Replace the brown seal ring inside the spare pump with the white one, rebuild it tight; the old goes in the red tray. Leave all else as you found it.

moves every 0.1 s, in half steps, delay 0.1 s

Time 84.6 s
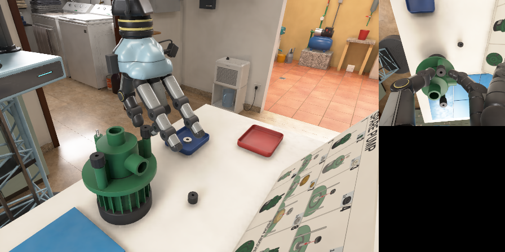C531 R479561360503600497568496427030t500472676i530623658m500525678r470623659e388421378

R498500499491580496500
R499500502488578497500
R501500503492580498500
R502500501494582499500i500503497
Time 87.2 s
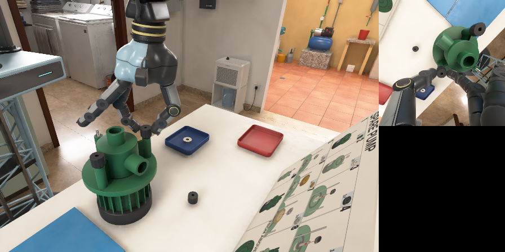C531 R479563360491600500400491501021t500477676i530620661m500520678r470619662e402423397

R499498502499468502500i500492506r500494505e498500490
R499498502499432506500i500492506r500496503
R499498502499410506500i500492505r500498501
R499498502498402504500i500494504r500498501
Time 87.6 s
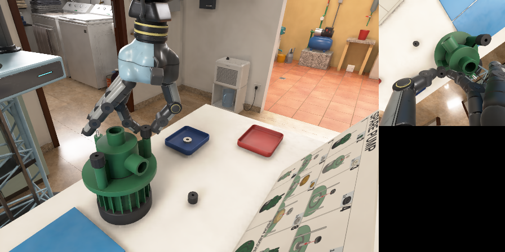C531 R479563360489599496405489470020t500477675i530611668m500520677r470610669e402423395

R497498501500402500500
R497498501500402500500i500496502r500496502e475490482
R497498501500402500500i500497502r500495503
R497498501500404500500i500497501r500495503
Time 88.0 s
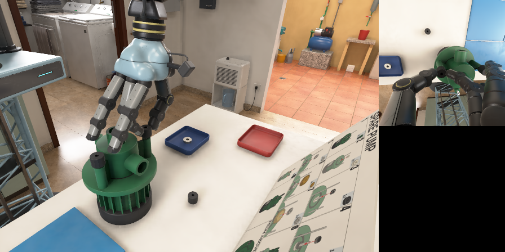C531 R479563360494599489448488416019t500477675i530604672m500520677r470606671e398421393

R496498500502406501500i500497501r500495503
R496498498504410500500
R497498496506414501500i500496502
R499498497508418502500i500495502e476504456
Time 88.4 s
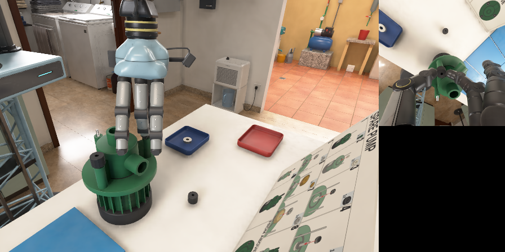C531 R479563360501599489512489401020t500477675i530601674m500520677r470601674e393419389

R499500497510420502500
R500498496509418504500
R499498497507414503500i500498501
R499498497504412502500
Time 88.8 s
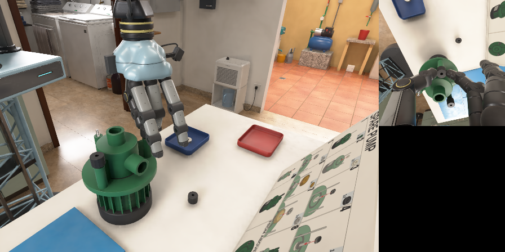C531 R479563360503600496566495425019t500477675i530596676m500519677r470601674e389421380

R499498497502410501500
R501498498502408501500e483512452
R501498498502408501500
R499498497502406501500
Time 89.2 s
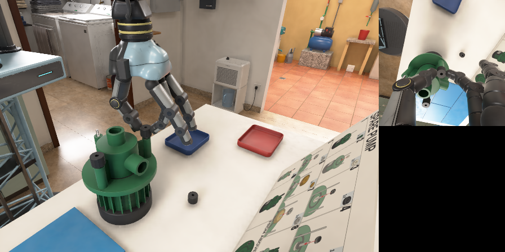C531 R479563360504600499598496481019t500477676i530595676m500519677r470601674e386422372

R501498498500404500500
R501498498500404500500e481524445
R501498498502404501500
R502498496502404501500
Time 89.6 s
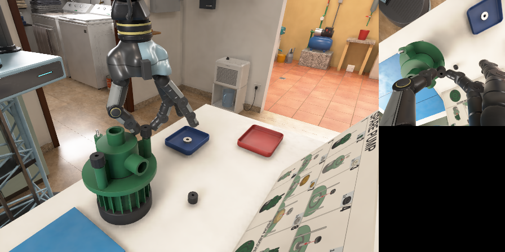C531 R479563360504600502588496548019t500476676i530595676m500519677r470601674e382426362

R501498498500402500500
R503496499500402500500
R503496499502404501500e489536442
R503494499502404501500
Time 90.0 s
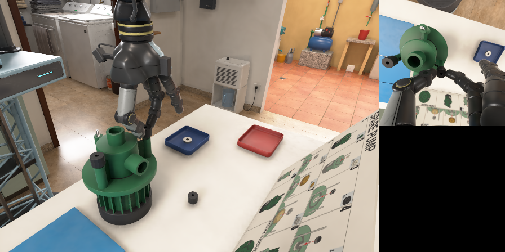C531 R479562360501600504535496593019t500477676i530595676m500519677r470601674e380432351

R500496500500404500500
R500498500500404500500e494542446
R500500500500404500500
R501500498502432501500
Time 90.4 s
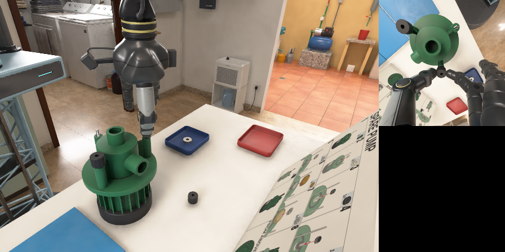C531 R479561360498600504466496594019t500477675i530595676m500519677r470601674e378440339

R502500501500470500500
hold
R500500500
hold
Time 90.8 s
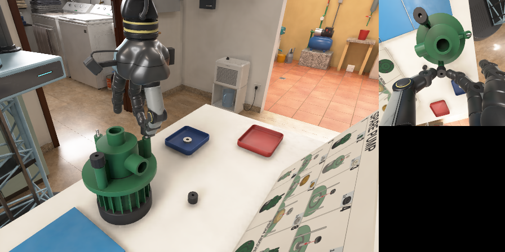C531 R479562360498600503446496584019t500477675i530595676m500519677r470601674e378444335

R500494500
R500486500
R500482500
R500480500
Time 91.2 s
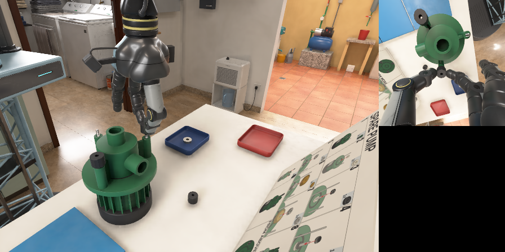C531 R479560360498600504447496585019t500477675i530595676m500519677r470601674e377444335

R506472501500514500500
R514464502502532501500
R526466506500558500500
R537476506500578500500e523474541
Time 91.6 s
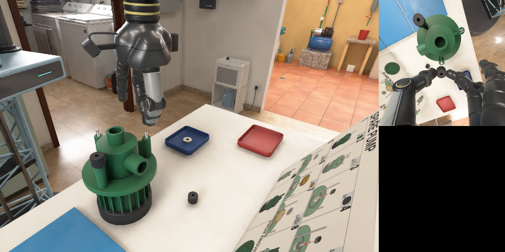C531 R481554360498600504461495592019t500477675i530595676m500519677r470601674e377441338

R540488508500590500500e533480544
R542500504500594500500e537482544
R541510506500592500500e540486543
R540518508498590499500e541490539
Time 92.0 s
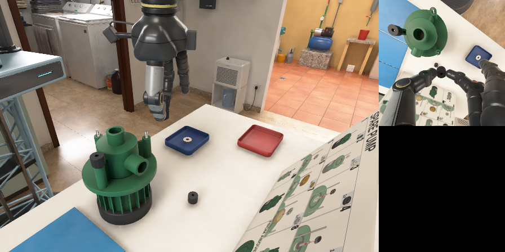C531 R490552361501600505525495597019t500477675i530595676m500519677r470601674e383436347

R539532507498588499500
R540544505498588499500
R540562505500586500500
R539582507501584498500t500515495m500481493
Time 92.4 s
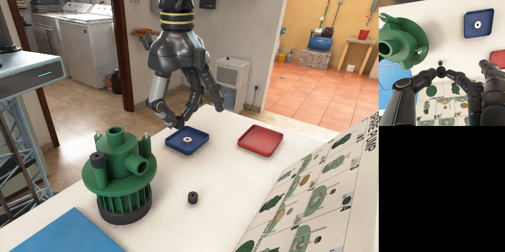C531 R498560363503600503578496562019t500477675i530595676m500519677r470601674e393435355

R532598506499574497500
R524608505498558499500e566538511
R518610504498540499500e561546502
R510612502498526499500e556550498
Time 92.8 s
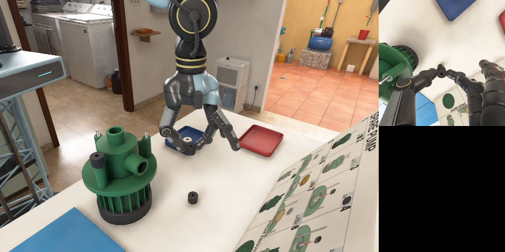C531 R505580364504600501598496517019t500477675i530595676m500520678r470601674e407441359

R505604503499514497500
R501592503499506497500
R497572501
R497550501500500500500
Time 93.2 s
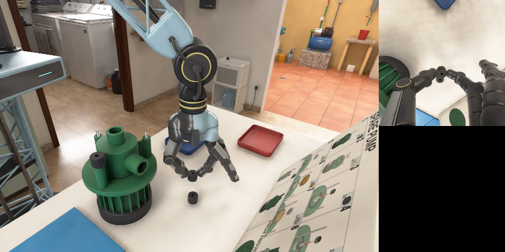C531 R506600364504600500600496507019t500478675i530595676m500520678r470601674e418452358

R499530502
R500520500
R498512499
hold
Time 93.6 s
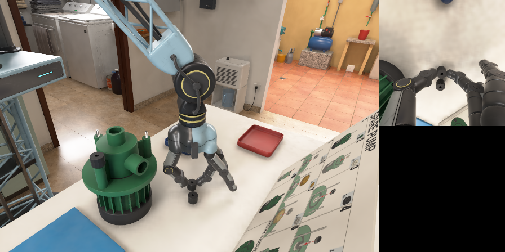C531 R506607364504600501600496507019t500478675i530595676m500520678r470601674e421456358

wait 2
Rt500510496m500485494
Rt500504499m500495499
R500502500500498500500t500499500m500500501
Rm500501500
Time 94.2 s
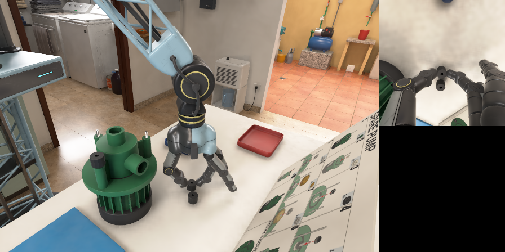C531 R506607364504600501600496508020t500477675i530595676m500521678r470601674e421456358

Rt500499500
R500498500t500499500m500500499
R500490500t500497500m500502500
R500478500500502500500t500493500i500510495m500506500r500508495
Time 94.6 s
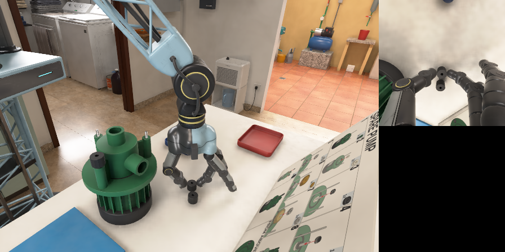C531 R506607364504600501600496508023t500476676i530595676m500522678r470601674e421456358

R500456500i500519490m500506500r500514491
R500434500500502500500t500496500i500520489m500504500r500514491
R496408498500506500500t500499500i500515490r500514490e457450511
R493390497500514500500i500507494r500511491e449442516
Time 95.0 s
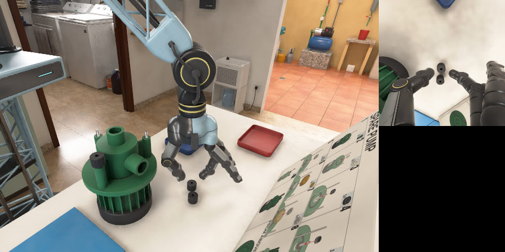C531 R506598364505600500600495507035t500470676i530612668m500528678r470612667e418451359

R488376492500524500500i500505496r500508493e443434524
R483372490500534500500i500506495r500505496
R474374484501550503500i500506495
R466380478501566503500i500505496r500504496
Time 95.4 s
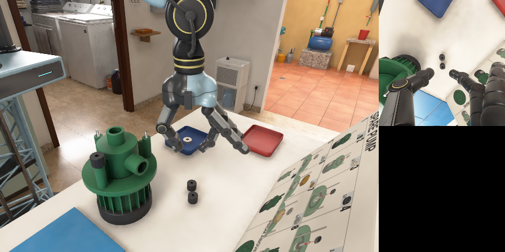C531 R504574363506600499599494491035t500470676i530617663m500528678r470621661e406437364

R460394472501582503500i500505496
R454408470499592502500i500505496
R453428469499596502500i500504497e456460548
R451446468500596500500e463468538
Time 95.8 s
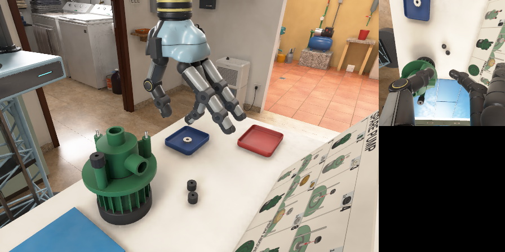C531 R495551357504600497580495440035t500470676i530622659m500528678r470624657e394424376

R449462467502596501500
R451472468501596503500
R453480469499596502500
R453488467499596502500
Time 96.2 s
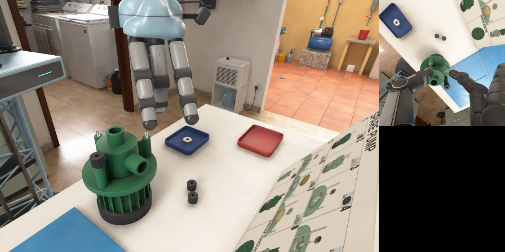C531 R485542351502600496522496402035t500470676i530624658m500528678r470625657e387418384

R451496468499594502500
R453504469499594502500
R453510469500594500500e490496507
R453516469500596500500e492498503
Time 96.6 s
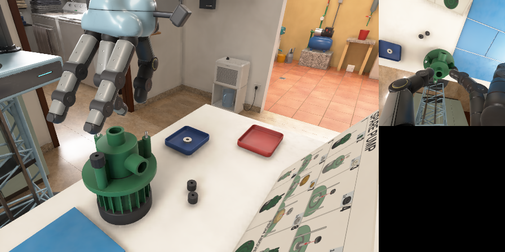C531 R475541344498600496454496411035t500470676i530624658m500528678r470625657e384416389

R450526466499596502500e499500502
R453534469499592502500e504502500
R461542475499578502500
R470544479500560500500
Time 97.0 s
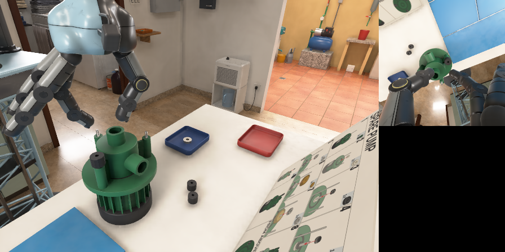C531 R465546338496600499408496461035t500470676i530624658m500528678r470625657e384416389

R481536489500534500500
R493522497499514502500
R497508501
hold
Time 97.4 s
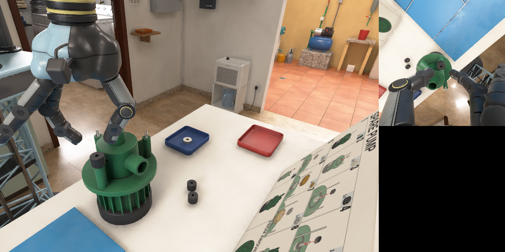C531 R461553335496600500401496490035t500470676i530624658m500528678r470625657e386417388

hold
R501510498498500499500t500502500m500498500
R501522498m500497499
R501532498t500506498i500499501m500490497r500496504
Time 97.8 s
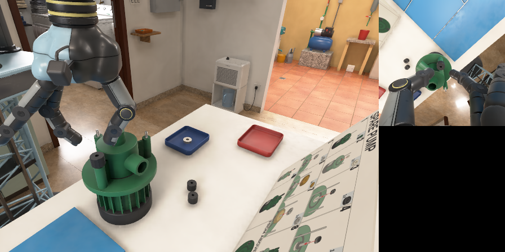C531 R461554335496600499401496490035t500470676i530624658m500528678r470625657e386417388

R498534499t500501500i500501499m500499500r500500501
R500532500t500505499i500499500m500494499r500498502
R500524500t500499501i500501498m500504502r500501499
Ri500503497m500503501r500502498
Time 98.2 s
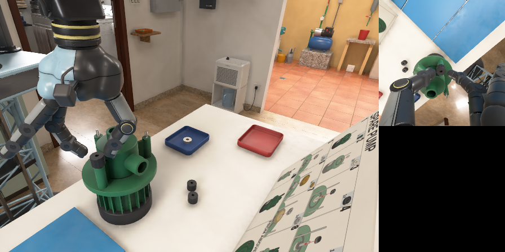C531 R460561335495600499401495490026t500473675i530623659m500523677r470623658e390419386

Ri500505496
R499500502
Ri500504496
Ri500501499
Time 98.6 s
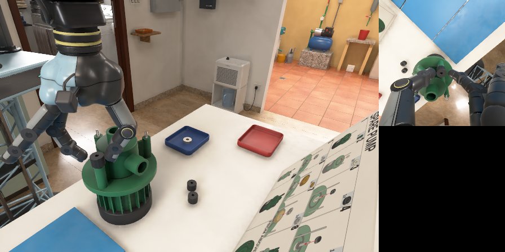C531 R461563334496600499401496490029t500473676i530623658m500525678r470622659e390420385

hold
Rt500503500m500497500r500502498
Rt500505500m500495500
hold
Rt500502500m500495500
Rm500499500
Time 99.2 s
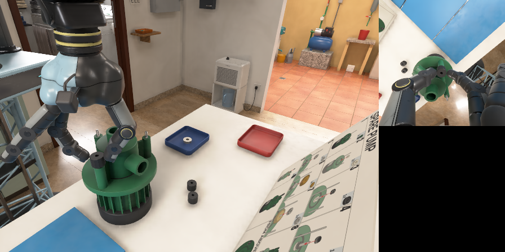C531 R461563335496600499401496490023t500475676i530624657m500521678r470622660e390420385

Rt500505498i500498502m500493497r500502498
Rt500510496i500494505m500486494r500498502
Rt500513495i500493506m500481492r500494505
R500500500500478500500i500492506m500483493r500492506
R500498500501440498500i500492506r500491507
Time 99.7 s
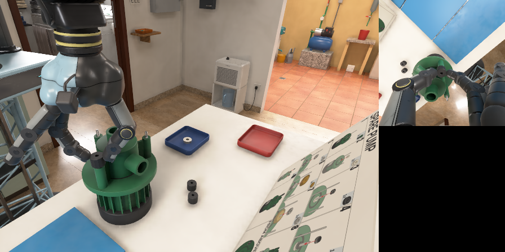C531 R461563335496600499401496489020t500477675i530619662m500520677r470618663e390420385

R498498499501412498500i500492506m500483494r500493505
R500498500500404500500i500492505r500493505e478496476
R500498500500404500500i500492505r500496502
R499500497500406500500i500492505r500497502
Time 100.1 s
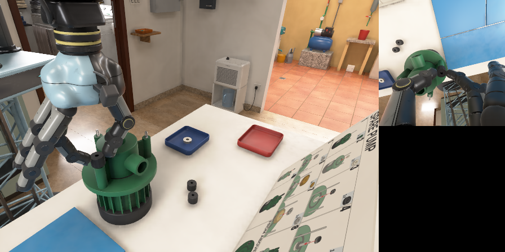C531 R461563335497600497425495434020t500477675i530609669m500520677r470609670e387419382

R500498500502406501500i500492505r500498501
R500498500502406501500i500493504r500496502
R499500497501408498500
R498500499501408498500
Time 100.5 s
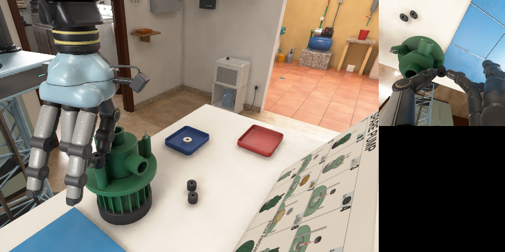C531 R461563334499600496485496401020t500477675i530600674m500519677r470604672e383419378

R500500500501408498500i500498501r500496502e474504470
R501500498502406501500
R498498499502408501500r500495502
R500500500500408500500
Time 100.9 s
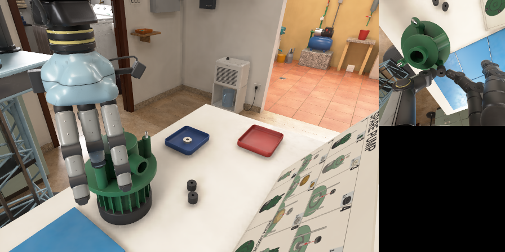C531 R461563335502600496550496414020t500476675i530598675m500519677r470600674e378419373

R500500500501408498500i500499500r500496501e475508464
R501500498502408501500r500497501
R501500498502406501500
R501500498501406498500i500497501
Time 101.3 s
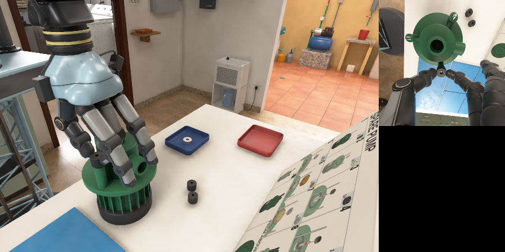C531 R461563335504600499593496464020t500476675i530597675m500519677r470596676e374421366

R498500499501408498500e470516455
R499500497502408496500
R501500498503408495500
R501500498503406495500
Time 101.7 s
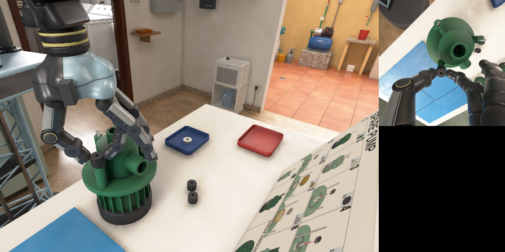C531 R461563335505600502595494530020t500476675i530594676m500519677r470595676e368424357

R501500498501404498500
R501500498500402500500e476538438
R501500498502402501500
R501500498502404501500
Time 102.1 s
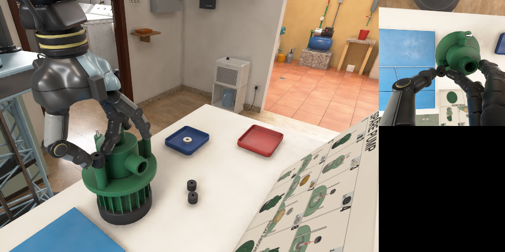C531 R460563335504600506553493585020t500477675i530594676m500520678r470595676e362430346

R503500499500404500500
R502500501500402500500
R502500501500404500500e491548447
R503500499500430500500
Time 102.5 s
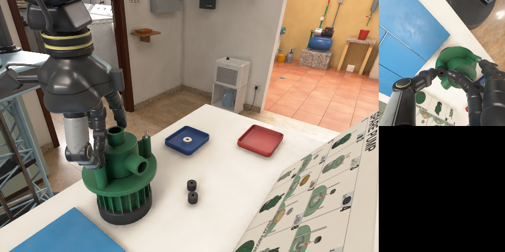C531 R460563335499600507485493599019t500477675i530594676m500520678r470595676e359438335

hold
R502500501500494500500m500481492
hold
Rt500510497m500483493
